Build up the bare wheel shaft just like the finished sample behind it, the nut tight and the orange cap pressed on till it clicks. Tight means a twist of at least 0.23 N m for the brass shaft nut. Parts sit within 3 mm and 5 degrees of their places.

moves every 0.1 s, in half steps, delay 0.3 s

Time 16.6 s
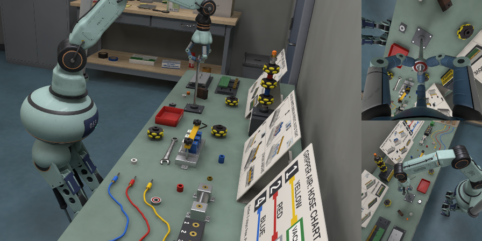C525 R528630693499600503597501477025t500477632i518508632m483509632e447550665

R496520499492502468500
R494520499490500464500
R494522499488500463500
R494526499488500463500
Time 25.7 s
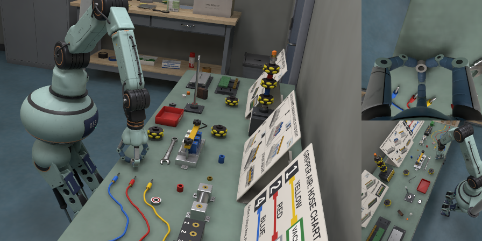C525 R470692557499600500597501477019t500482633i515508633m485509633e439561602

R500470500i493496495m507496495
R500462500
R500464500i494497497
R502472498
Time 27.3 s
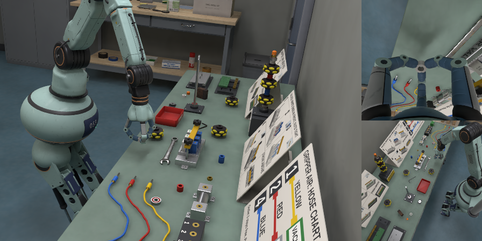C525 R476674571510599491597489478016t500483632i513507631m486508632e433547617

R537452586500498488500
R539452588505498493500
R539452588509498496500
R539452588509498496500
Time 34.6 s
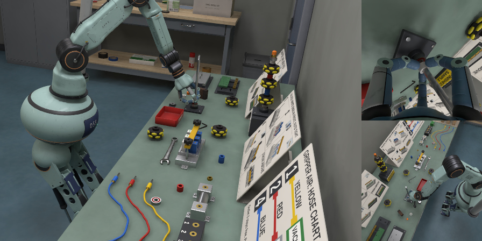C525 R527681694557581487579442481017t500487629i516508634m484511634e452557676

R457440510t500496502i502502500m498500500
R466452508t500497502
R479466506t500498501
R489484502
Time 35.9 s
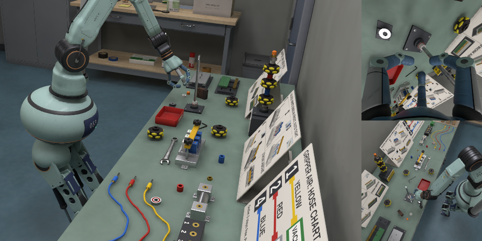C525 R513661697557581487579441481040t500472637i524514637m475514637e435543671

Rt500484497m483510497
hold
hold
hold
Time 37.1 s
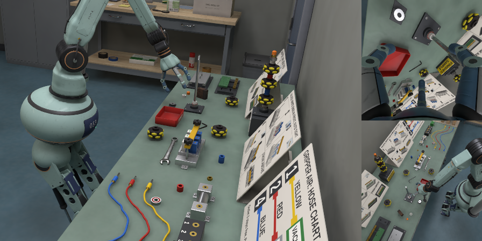C525 R506657684549587492586450486116t500434647i557533647m444533646e427538662

R483492460500492512500t500508500i496498500m504498500
R482492456500492512500t500509500i498499500m502499500
R478490445499492514500t500502500i493496499m509495499
R472488432497490516500t500501500i499499500m501500500
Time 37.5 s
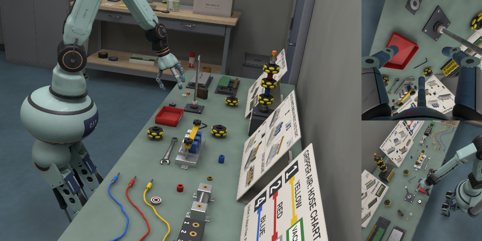C525 R502654675541591497591459491096t500440647i547527647m453527647e421535656

R466488419494488513500t500498500i499499500m500500501
R462490408490486508500t500503499i502501500m497502500
R461494401487486506500t500503500m498501500
R462498399487484504500
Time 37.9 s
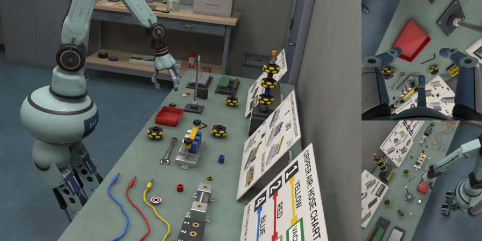C525 R496652661532595498595468498086t500445647i543525647m457525646e416533652

R464504400491484506500
R466510398497484508500
R469516401503484507500
R474524408505486505500
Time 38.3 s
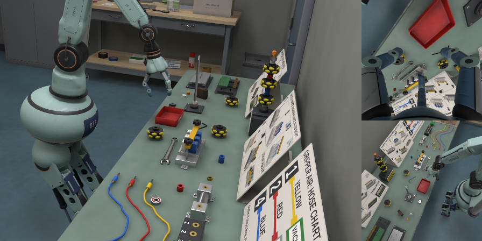C525 R488651640529596495595472511087t500448647i545526646m455526647e408531649

R479536413507486505500
R484546424508484503500
R493548448506486501500
R500542476504492501500
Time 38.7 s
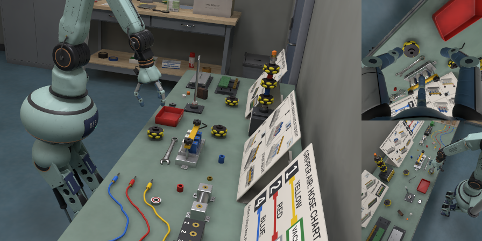C525 R482656619525597501595475521087t500448647i545526646m455526647e411532646

R501524492
hold
hold
hold
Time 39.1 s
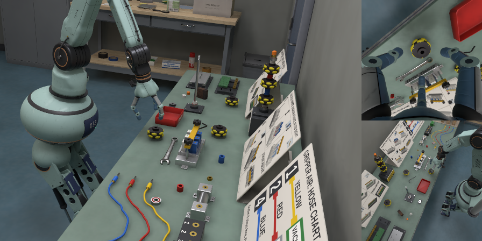C525 R480665610524597508593475527087t500448647i545526646m455526647e421536637

hold
R504516501
R508534501
R514550501
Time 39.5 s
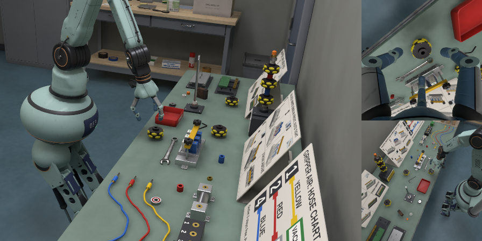C525 R480665610524597508593475527087t500448647i545526646m455526647e422536637

R516558501498498500500
R514558503
R511552504
R510538502
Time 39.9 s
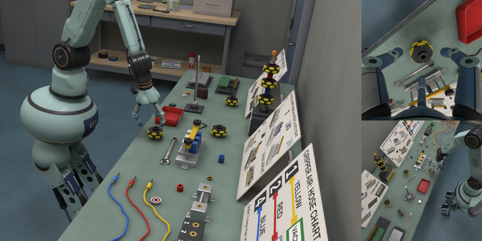C525 R483674610524597508593475527087t500448647i545526646m455526647e428539633

R506524501
R502512500
hold
hold
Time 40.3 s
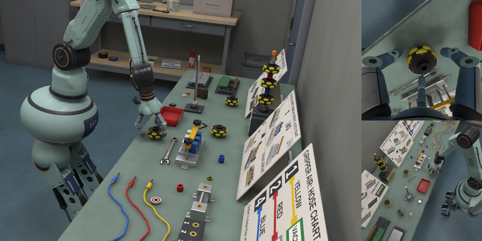C525 R485684610524597507593475528087t500448647i545526646m455526647e437545629

R502500500t500505500i496497500m504497500
R502502500
Rt500505500i495498500m504498500
Rt500505500i495498500m504498500
Rt500505500i496498500m504498500
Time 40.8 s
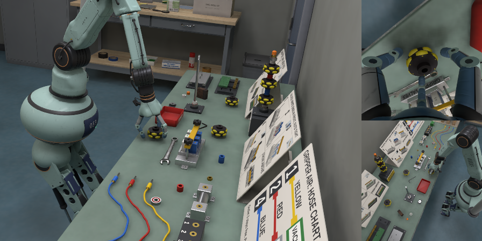C525 R485685610524597507593475528085t500449647i544525646m456526647e438546628

Rt500505500i496497500m504498500
Rt500505500i496497500m504498500
Rt500501500i500499500m504498500
Ri501500500m504497500
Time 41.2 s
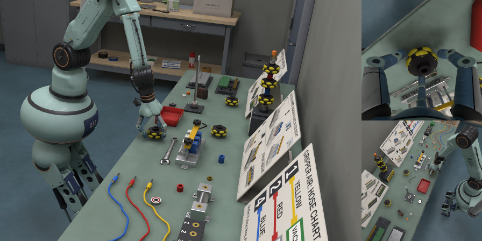C525 R485685610524597507593475528073t500456647i538522646m461523647e438547628

Rt500504499i496498499m503498499
R500492500t500511497i487493497m510494497
R500482500t500517496i480489495m518490495
R500470500t500519495i479487493m521488493
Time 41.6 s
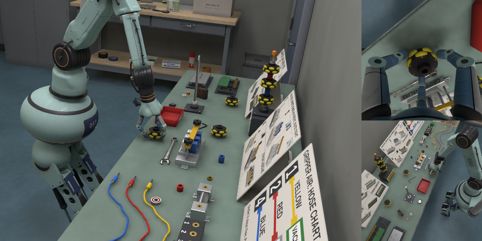C525 R485685610524597507593475528068t500458647i537521647m464521647e438547628

R500460500t500518495
R500462500
R500472500
R500486500
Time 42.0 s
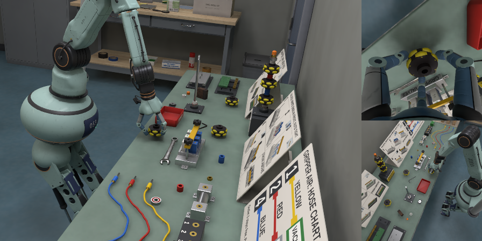C525 R485681610524597507593475528063t500461646i535520646m466520646e436544629

R500496500
hold
hold
R506484513500502500500t500521494i475485491m524485491
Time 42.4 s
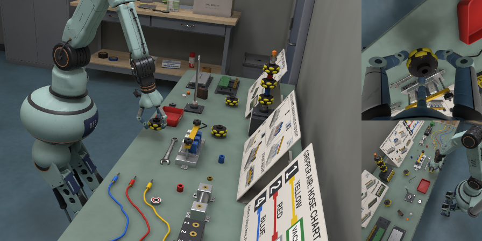C525 R485675611524597507593475528063t500461646i535520646m466520646e431541632

R513466529498506500500t500531488i463478482m536478482
R522448549494508497500t500533487i461477480m537477480
R529436562492508497500m538477480
R534426569493510495500
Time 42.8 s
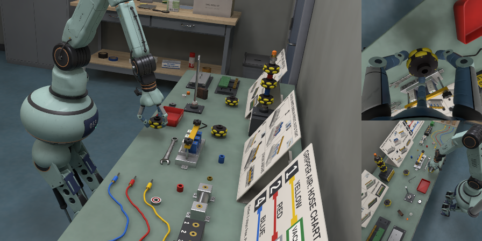C525 R486673612524597506593475527063t500461646i535520646m466520646e430541633

R534424569495510493500
R534424571499510494500
R536424572503510494500
R538426572507508497500
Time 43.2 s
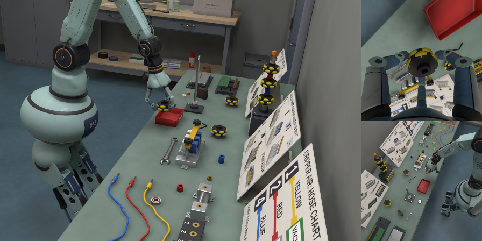C525 R493658626528596499594473522062t500461646i534520646m466519646e421535643

R537426574509508498500
R537426574511508498500
R538428572510508500500
R537430574510508500500
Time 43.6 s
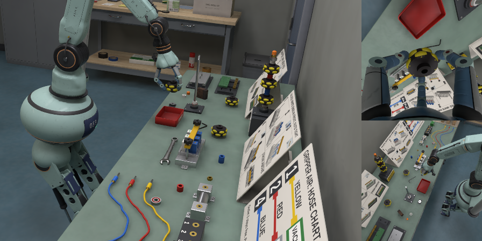C525 R501641642531595499594470515062t500461646i535520646m466519646e411532649

R539430576510508500500
R540432579510508502500
R540436581507508505500
R542438583502508509500
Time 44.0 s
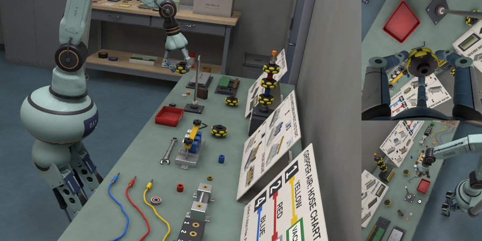C525 R509625658531595503595468507062t500461646i535519646m466519646e409531650

R544444583500508510500
R543456585499508508500
R542468583497508508500
R533488565497506506500
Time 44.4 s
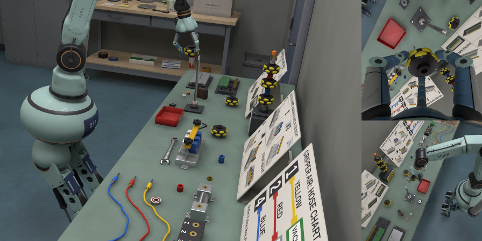C525 R517611676527596504596473500062t500461646i535519646m466519646e416533653

R524504545498504502500
R512506523
hold
hold
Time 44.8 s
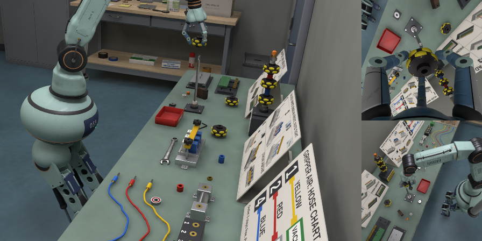C525 R525606692522598500597478495062t500462646i535519646m466519646e430538660

hold
Ri462477480m537477480
hold
R500506500
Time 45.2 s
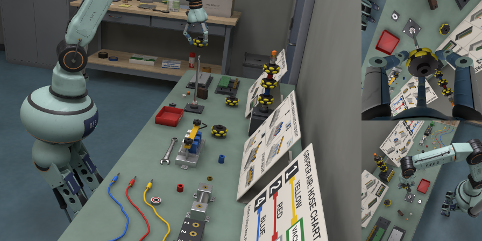C525 R526606694522597500597478495062t500462646i535519646m466519646e432540662

R500520498502500502500
R501530496
R502532498500500502500
R500528500
R500522500
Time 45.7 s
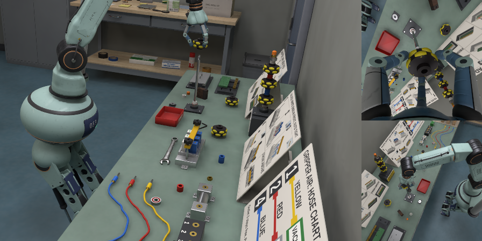C525 R526609693521598500598479494062t500461646i535519646m466519646e432540662

R500518500
R498522500
R498526502
R498526502
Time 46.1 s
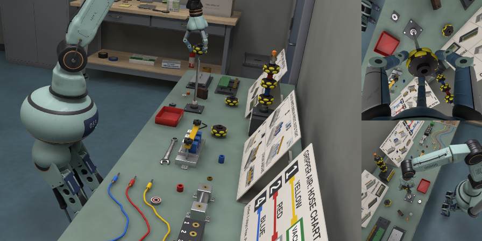C525 R527615693521598500598479495062t500461646i535519646m466519646e434541662

R500522502
R500514500
R502508498
R505508495
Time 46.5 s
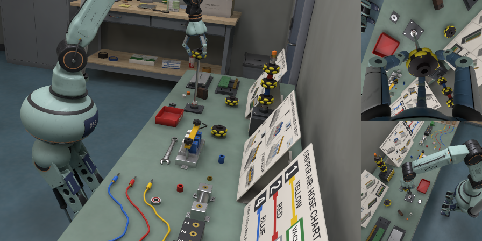C525 R526621694521598500598479495062t500461646i535519646m466519646e434541663

R505510495
R502508498
R500504500
hold
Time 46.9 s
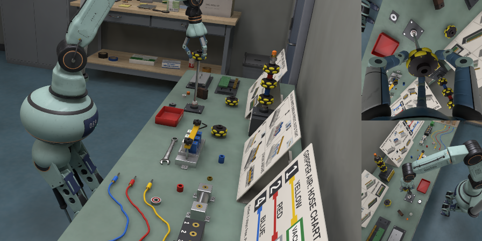C525 R527622693521598500598479495062t500461646i535519646m467519646e435541663

hold
hold
R498512500499500494500t500528490i466480484m531479485
R498528500498500487500t500525492i470482487m528481488
R498544500498502479500t500523493i472484489m525483490
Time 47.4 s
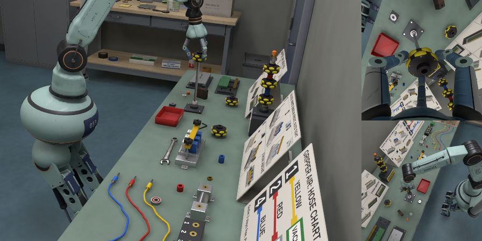C525 R527623693521598500598479495062t500461646i535519646m467519646e435541663

R496556497497502473500t500521494i474485490m523484491
R496570497498500469500t500520494i476485491m522484491
R500588498496500467500t500517496i475485492m523485492
R500590498498500469500i475485491m522484491
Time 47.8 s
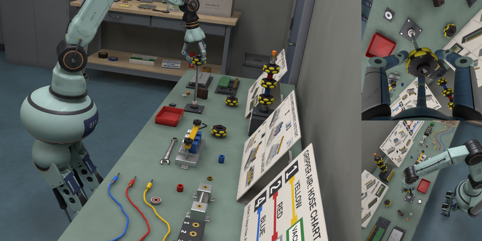C525 R527628693529596499595471494062t500461646i535519646m466519646e433540662

R496578499498500475500t500517496i476488492m521488493
R494578499
R496584499t500513497i476489493
R496584499500500498500t500510497i477489493m521488493
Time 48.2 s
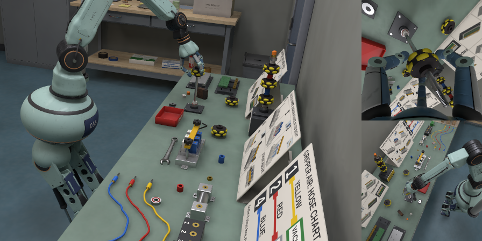C525 R527644693549587497587451495062t500463645i536520646m467520646e432540663

R496580499
R496566497m521489493
R496552497
R496538497
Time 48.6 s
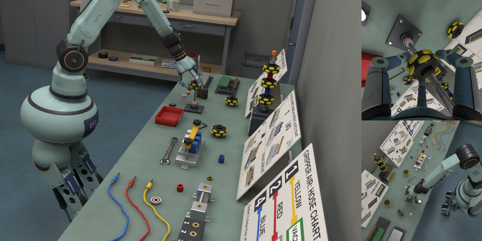C525 R527662694554584497584446495059t500467645i536520646m466520646e441546668

R496528497
R496516497i477489493m523489492
hold
Rt500508498i477489493m522490493
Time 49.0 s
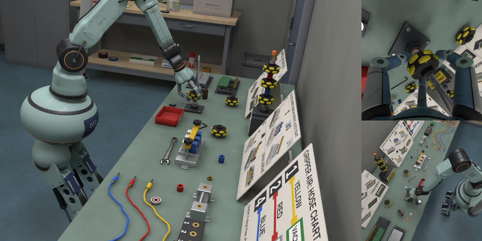C525 R527674694554584497584446495059t500468645i535521646m466521646e448551670

hold
Rt500506498i482492495m516492495
Rt500502499i494497499m506497499
R494500499t500499500i501500500m499500500
R488486500t500496500i502501500m498501500
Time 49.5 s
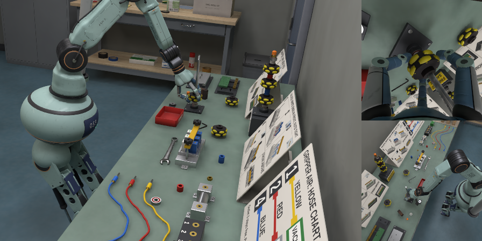C525 R526676694555584497584445495059t500469644i536521646m467522646e448552671

R480470500t500494500i503501500m496501500
R467450500t500481502i510505500m489504500
R459436501t500484502i510504500m489503500
R457434502i505502500m494501500
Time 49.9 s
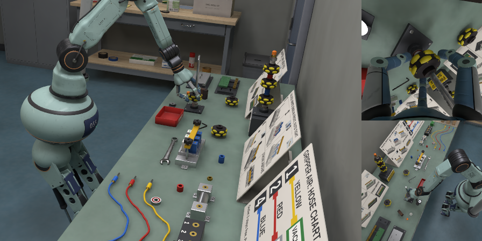C525 R525674694554584497584446495067t500466644i540524647m463525647e447551671

R459438503t500496500i499499499m499499499
R469450502i497498500m502499500
R480466500
R490484500
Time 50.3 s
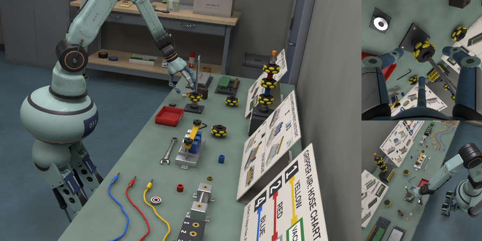C525 R516660694555584497584445495091t500449646i548528647m453527647e436542667

hold
hold
R499496482502502502500t500506501i495497500m505497500
R497492461503506505500t500512501i490494500m510494500
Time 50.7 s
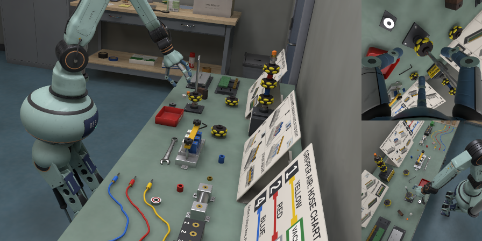C525 R512654694554584497584446495088t500448646i546526647m455526647e428538664

R497488449503508507500t500512500i490494500m510494500
R500488445504508509500t500512500i489494500m510494500
R502490443502508511500t500513500i489494500m511494500
R502490443502508513500t500511500i489494500m511494500
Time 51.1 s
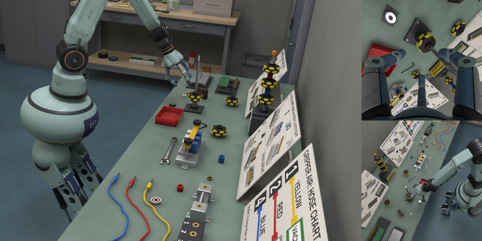C525 R511653689552585497585448492073t500457647i539522647m461523647e426537662

R503488438501510516500t500505498i494496498m506496498
R506486426499512518500t500502500i496498500m504497500
R510488414497514518500t500505499i494497498m506496498
R514488403495516517500t500511496i487493495m513493495
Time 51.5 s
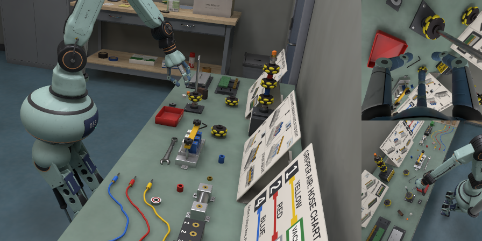C525 R512651676544589496588455485044t500471647i527515647m474516647e424536657

R517488397496518513500t500499500i500500501m500500501
R519490396495518507500i504502502m496503502
R521492396496516501500
R523494396496516499500t500498501
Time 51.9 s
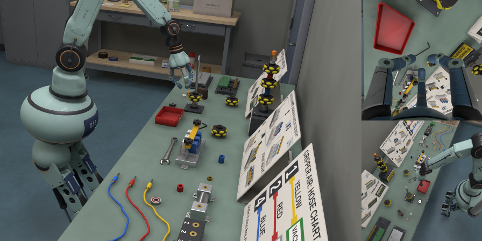C525 R514648656532594490591467476025t500479644i517510644m483510644e425536653

R527496395496516499500
R531498398496516499500
R535504399496518499500
R537506401496518499500
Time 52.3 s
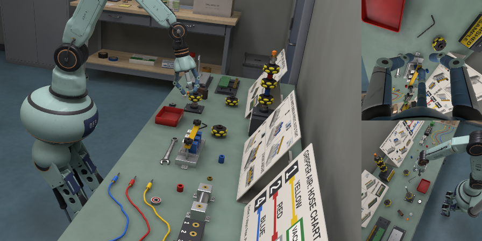C525 R518646633528595484588468465038t500472646i523513646m477514646e428538648

R538510403496516499500
R542516404496516497500
R546522405498516498500
R547528409500516498500
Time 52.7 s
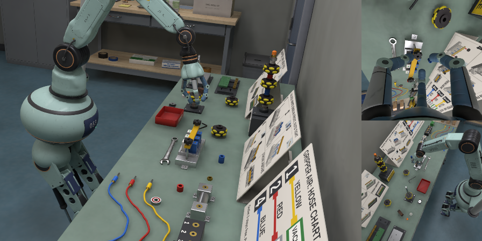C525 R526647610526594480583467455038t500472647i523513646m477514646e436542642

R548540413500516498500
R549550420502514498500
R547560431504514499500
R540564446505514497500
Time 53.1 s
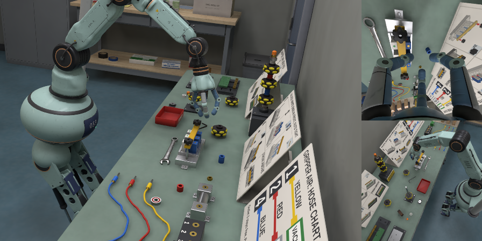C525 R536652590524594477577467445038t500472647i523513646m477514646e447551633

R529556467505510497500
R517544483503506496500
R507524493
hold
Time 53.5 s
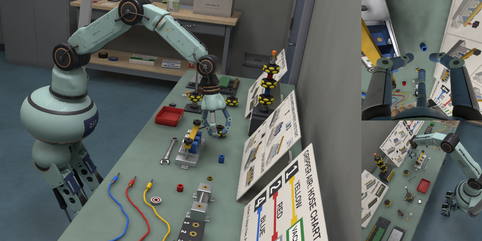C525 R545665576522595478571469436038t500472647i523513646m477514646e459567623

hold
hold
R505514497
R510528492
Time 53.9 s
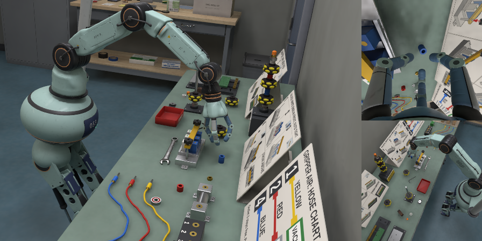C525 R546669574522595479569469435038t500472647i523513646m477514646e462572621

R515542486
R515550484
R513552486
R510546490
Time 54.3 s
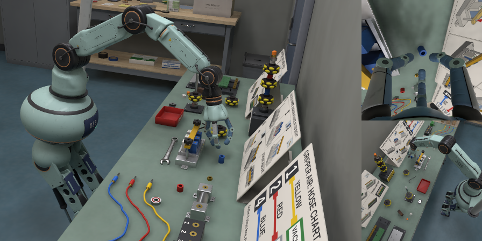C525 R548674573522595479569469435038t500472647i523513646m477514646e463574620

R507534493
R505522495
R503510496
hold
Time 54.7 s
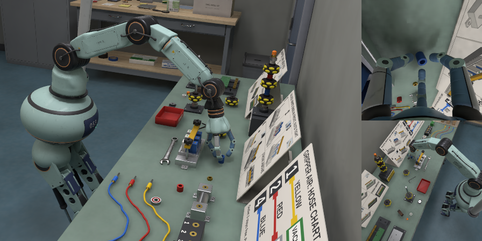C525 R550684570522595479569469435038t500472647i523513646m477514646e467583617

hold
R500500500t500504500i496498500m504497500
R500498500
Rt500504500i496498500m504497500
Rt500504500i496498500m504498500
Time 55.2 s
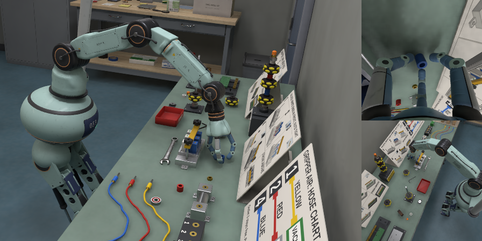C525 R551686570522595479569469435038t500473646i523513646m477514646e468585616

Rt500504500i496498500m504498500
Rt500504500i496498500m504498500
Rt500504500i496497500m504497500
R500498500t500504500i496497500m504497500
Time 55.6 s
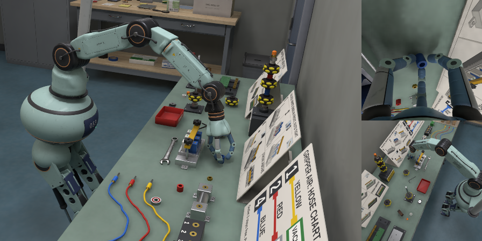C525 R551686570523595479569469435028t500478646i519511646m481511647e468585616

R500490500t500499500i500499500m504497500
R500480500t500503499i496497498m504498498
R500470500t500508496i490494494m509495494
R500462500t500511495i487493493m511494493
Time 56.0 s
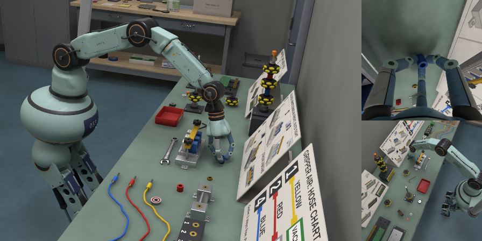C525 R551685570523595479569469435019t500482647i515509647m485508647e468585616

R500464500i488494494m510495495
R500472500i489494495m509495496
R500486500
R500496500m509494495
